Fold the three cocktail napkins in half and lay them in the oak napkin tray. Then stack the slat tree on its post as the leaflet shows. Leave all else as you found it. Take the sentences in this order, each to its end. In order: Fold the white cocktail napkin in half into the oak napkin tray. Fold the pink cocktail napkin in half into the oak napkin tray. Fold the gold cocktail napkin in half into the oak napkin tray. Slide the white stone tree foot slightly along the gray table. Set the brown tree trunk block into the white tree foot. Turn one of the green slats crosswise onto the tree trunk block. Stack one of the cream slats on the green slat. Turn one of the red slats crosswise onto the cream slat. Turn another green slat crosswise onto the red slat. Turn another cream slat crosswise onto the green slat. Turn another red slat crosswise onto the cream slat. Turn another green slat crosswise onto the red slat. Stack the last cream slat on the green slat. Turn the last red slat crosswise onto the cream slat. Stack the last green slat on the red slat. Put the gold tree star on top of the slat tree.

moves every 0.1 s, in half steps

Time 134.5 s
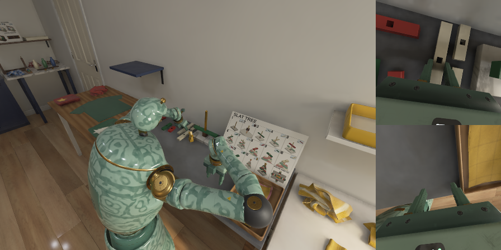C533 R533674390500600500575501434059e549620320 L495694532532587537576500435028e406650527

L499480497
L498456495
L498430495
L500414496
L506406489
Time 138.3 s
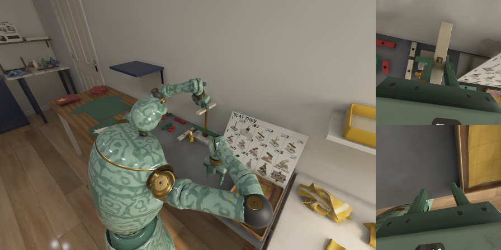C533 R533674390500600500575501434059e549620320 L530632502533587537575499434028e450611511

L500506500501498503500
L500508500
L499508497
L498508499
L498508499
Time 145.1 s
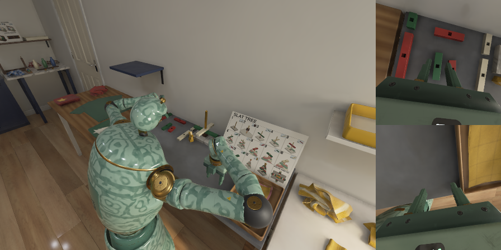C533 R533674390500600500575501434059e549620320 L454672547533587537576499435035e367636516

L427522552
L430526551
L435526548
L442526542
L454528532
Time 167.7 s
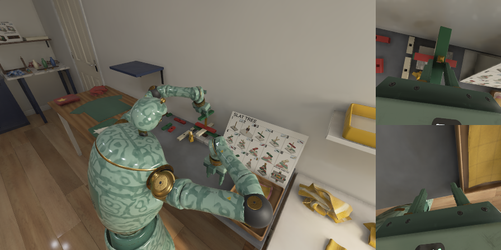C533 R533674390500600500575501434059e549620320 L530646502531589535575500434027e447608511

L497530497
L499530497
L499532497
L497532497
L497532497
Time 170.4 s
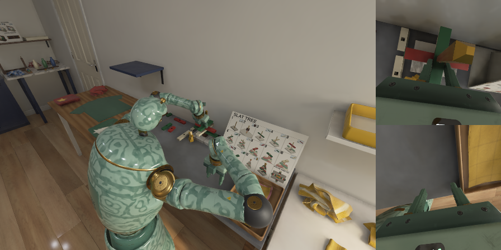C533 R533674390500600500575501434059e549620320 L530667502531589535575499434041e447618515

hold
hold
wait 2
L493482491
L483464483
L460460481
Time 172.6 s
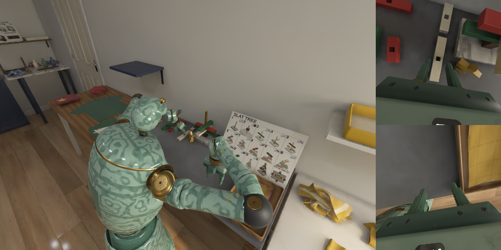C533 R533674390500600500575501434059e549620320 L490683509532587538576500435037e412628527

hold
L500498500
L500500500
L501506503
L503512503
L504522506
L506528507
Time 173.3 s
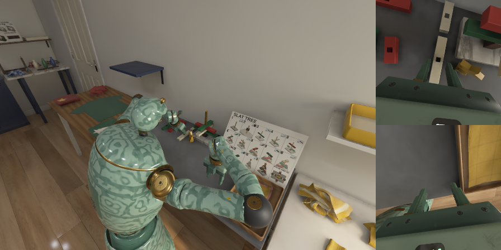C533 R533674390500600500575501434059e549620320 L491686509532587538576500435037e413629528

L503528503
L502524501
L498520499
L498516499
L498512499
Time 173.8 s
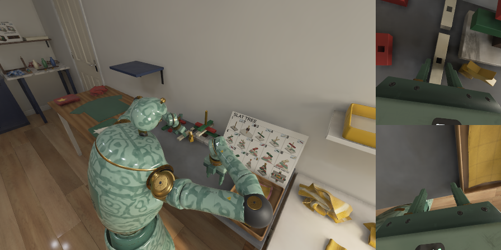C533 R533674390500600500575501434059e549620320 L491693510532587538576500435037e413633528

L500506500
hold
hold
L499500497500500500495
hold
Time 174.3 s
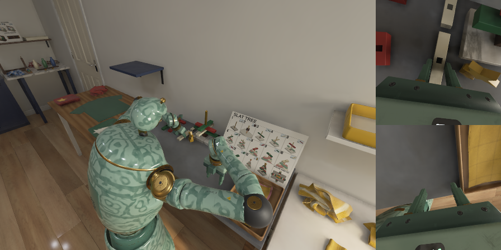C533 R533674390500600500575501434059e549620320 L491694510532587538576500435032e414633528

L500498500500500500495
L500498500
L500498500501500498495
hold
L498498499500500500500
hold
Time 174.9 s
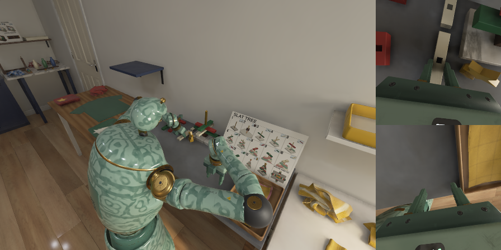C533 R533674390500600500575501434059e549620320 L491694510532587538576500435028e413634528

hold
L500478500
L500456500
L500428500500502500500
L500412500500506500500
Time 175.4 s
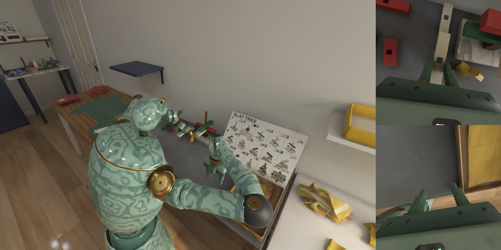C533 R533674390500600500575501434059e549620320 L491683510533587538575500434028e412629528

L504408501500516500500
L507416503500526500500
L509428503500532500500
L509442503500536500500
L509450503501536498500
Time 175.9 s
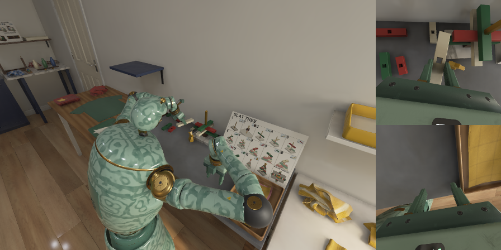C533 R533674390500600500575501434059e549620320 L493664511542587528555500416028e406623527

L509456503501536498500
L509456503500536500500
L509456503500536500500
L509454503498536499500
L511454504498536499500
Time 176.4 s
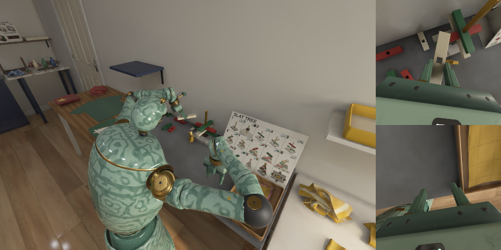C533 R533674390500600500575501434059e549620320 L496652512548587512525499403028e403623527

L517450506500536500500
L522446504503536499500
L527444502501534498500
L532446501500534500500
L536448501500536500500
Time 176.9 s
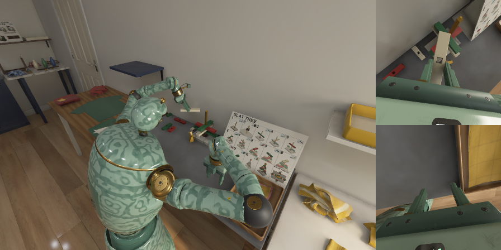C533 R533674390500600500575500434059e549620320 L503638513549587496492500400028e409620526

L539454499501536498500
L542462496501536498500
L543470495501534498500
L543482493501534498500
L544490491500534500500
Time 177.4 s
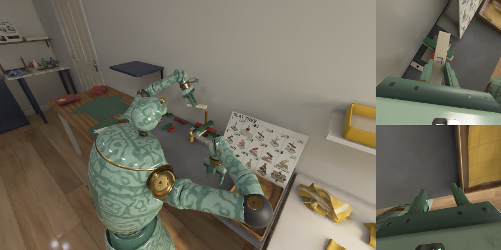C533 R533674390500600500575500434059e549620320 L514631512546587480460500408028e424617524

L551496485500536500500
L556498480501534498500
L556500476501530498500
L549502478501526498500
L534506483501518498500
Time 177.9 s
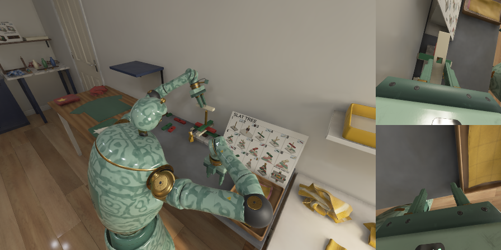C533 R533674390500600500575500434059e549620320 L528631507538587468436500423028e442617518

L521508491500508500500e524498488
L508506495500502500500e504494495
Le498498499
hold
hold
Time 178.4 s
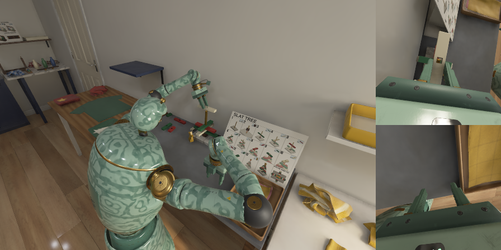C533 R533674390500600500575501434059e549620320 L530632506537587467434500425028e445617516

hold
L498500499
L498504499
L497508501
L498510499
L498510499
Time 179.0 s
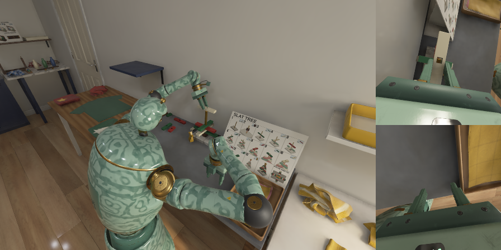C533 R533674390500600500575501434059e549620320 L530634506537587467434500425028e444618517

L498508499
L498508499
L498508499
L498510499
L498510499
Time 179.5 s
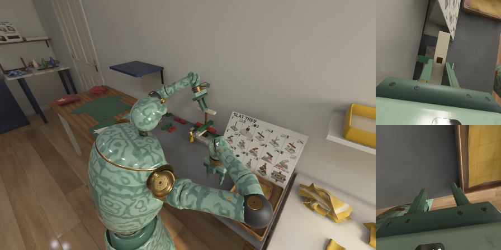C533 R533674390500600500575501434059e549620320 L530637506538587467434500425028e443620518

L498508499
L498506499
hold
hold
hold
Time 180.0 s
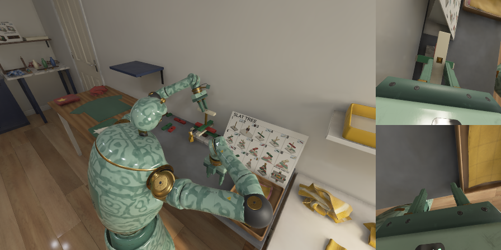C533 R533674390500600500575501434059e549620320 L529638506537587467434500425028e443621518

L498506499
L498512499
L498522499
L498528499
L500530500
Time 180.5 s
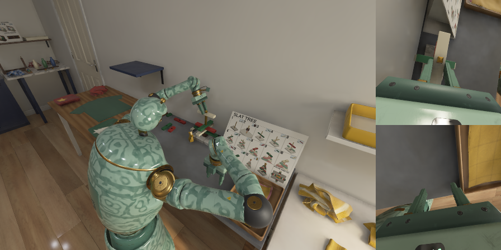C533 R533674390500600500575501434059e549620320 L529644506538587467434500425028e442623519

L500528500
L498530499
L498530499
L498532499
L499530497
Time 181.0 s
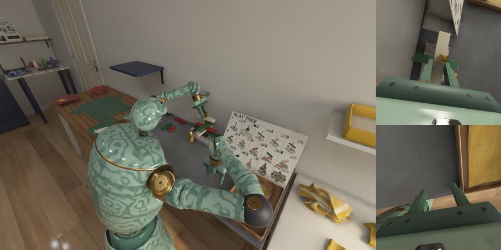C533 R533674390500600500575501434059e549620320 L530652506537587467434500425028e441628521

L498530499
L500530500
L498530499
L498528499
L498522499
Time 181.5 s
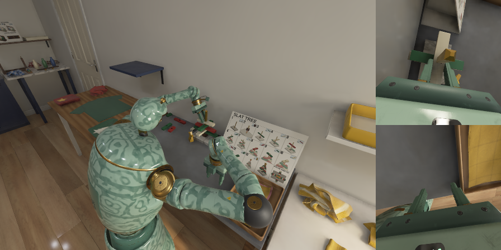C533 R533674390500600500575501434059e549620320 L530660506537587467434500425028e440633522

L498518499
L499512497
L501508498
L500502500
hold
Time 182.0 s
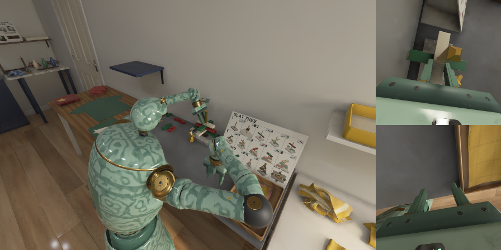C533 R533674390500600500575501434059e549620320 L530663506537587467434500425028e439635522

hold
L498500499501500498515
hold
hold
hold
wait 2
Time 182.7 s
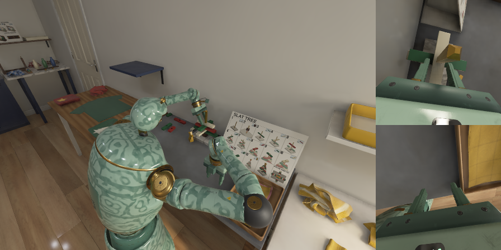C533 R533674390500600500575501434059e549620320 L530663506538586467434500425043e439636522

L491482507
L481466516
L462462533
L447472546500500500503
L435484559
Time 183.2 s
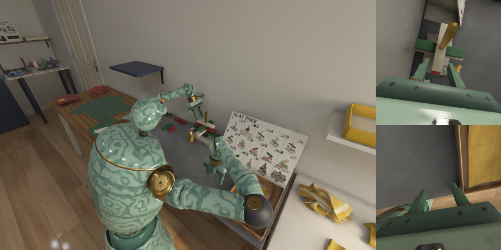C533 R533674390500600500575501434059e549620320 L521656514539586467434501424046e433633524

L433494565499500502505
L436500568
L438502569500500500505e452496510
L436502568500500500500
L436502568500500500506
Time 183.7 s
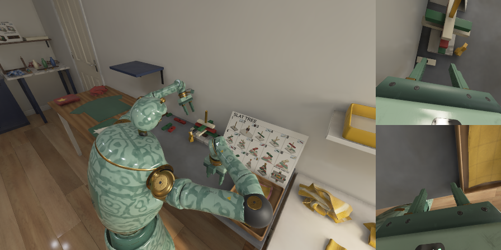C533 R533674390500600500575501434059e549620320 L504656532538586467435500424062e419633527

L437510566
L439518567501500503505
L440528563
L444538560500498500506
L447550557
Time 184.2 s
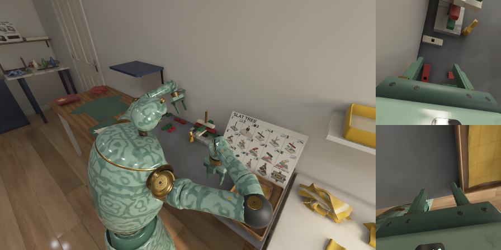C533 R533674390500600500575501434059e549620320 L488664549538586467435500424073e410636528

L450556554500500500504
L457560548
L461560543
L471556532
L482546521
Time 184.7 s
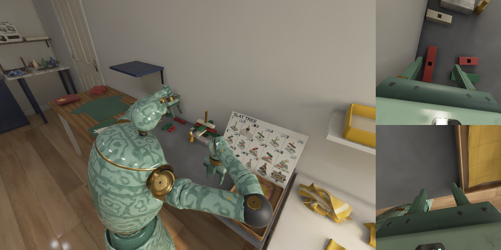C533 R533674390500600500575501434059e549620320 L478679560538586467435500424077e406642528

L489532511
L494522504
L497510501
hold
L498498499
hold
L498500499
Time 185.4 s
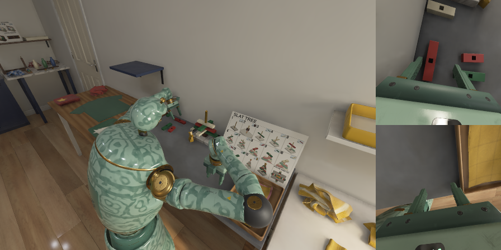C533 R533674390500600500575501434059e549620320 L477683561538586467435500424077e406644528

L501506498
L503514499500498500500
L503522497
L503528497502496501500
L501530498
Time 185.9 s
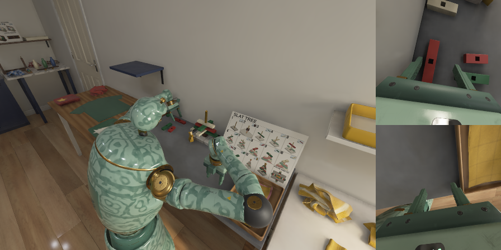C533 R533674390500600500575501434059e549620320 L478688561538587468436500423077e405646528

L500524500
L500520500
L500516500
L499510497
L499506497
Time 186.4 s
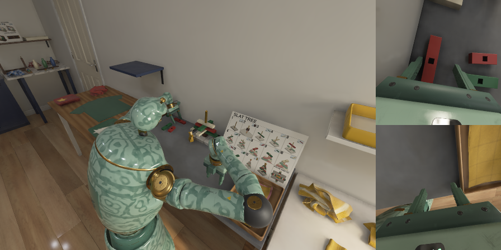C533 R533674390500600500575501434059e549620320 L478693561538587468436500423077e405648527

hold
L500500500
hold
hold
L498498499500500500495
hold
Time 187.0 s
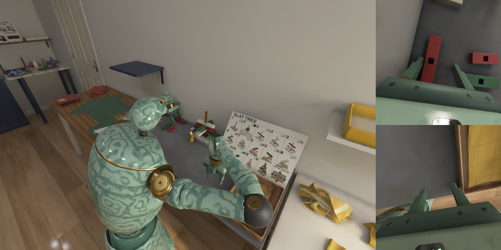C533 R533674390500600500575501434059e549620320 L478694561538587468436500423072e405649527

L500498500500500500496
hold
hold
L498498499500500500495
hold
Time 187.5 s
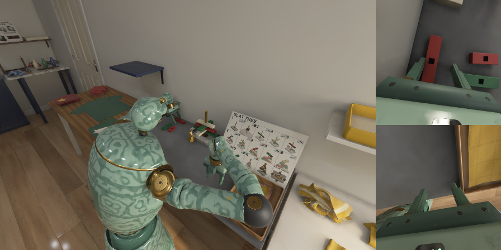C533 R533674390500600500575501434059e549620320 L478694561538587468436500423063e406648527

L498500499500500500495
hold
L500498500500500500495
hold
L501498498500500500495
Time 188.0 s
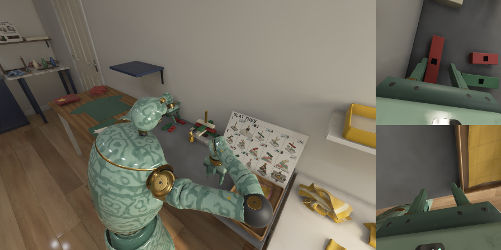C533 R533674390500600500575501434059e549620320 L478694561538587468436500423048e406648527

hold
L498500499
L498498499500500500495
L498498499
L498498499501500498495
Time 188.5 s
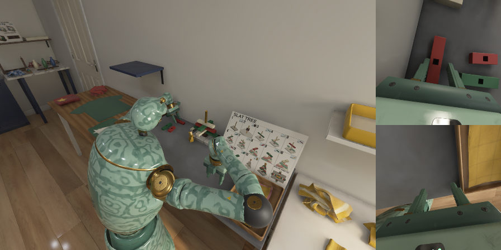C533 R533674390500600500575501434059e549620320 L478694561538587468436500423038e406648527

hold
hold
hold
L501500498500500500495
hold
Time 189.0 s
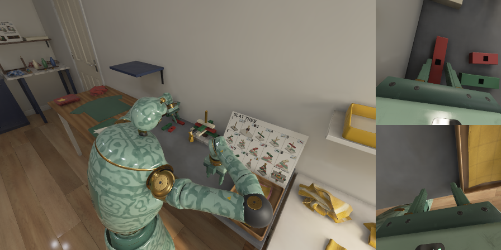C533 R533674390500600500575501434059e549620320 L478694561539587468436500423033e405649527

L500498500500500500497
hold
hold
hold
L498500499500500500495
hold
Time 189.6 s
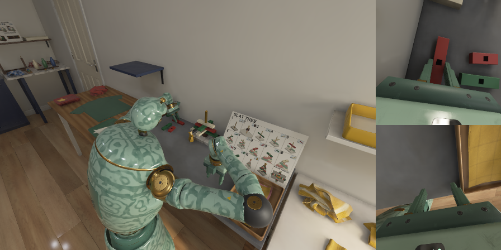C533 R533674390500600500575501434059e549620320 L478694561539587468436500423028e405649527

L498498499500500500495
Le499492502
hold
hold
hold
